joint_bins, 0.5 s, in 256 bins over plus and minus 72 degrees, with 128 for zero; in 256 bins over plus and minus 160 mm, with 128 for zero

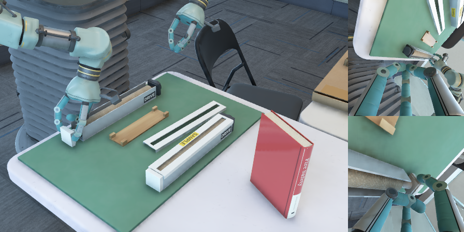R joints 85 55 -108 109 -150 114 -64, 435 -404 43, -3 -44 -90, -7 -90 44, 49, tips 0 28 102, 29 20 151, -29 19 149. L joints 73 39 -79 102 -95 68 0, 480 32 134, -7 -68 -73, 83 -45 34, 0, tips 0 7 146, 7 -4 147, -6 -4 147. Torso joints 213. Camera 1152 -1029 727, -44 69 -57, 83 55 2

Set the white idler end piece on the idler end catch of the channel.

128 125 128 128 128 129 130 61 128 128 128 128 128 128 128 128 128 128 128 128 128 128 128 128 1 128 128 128 128 128 128 128 128 128 128
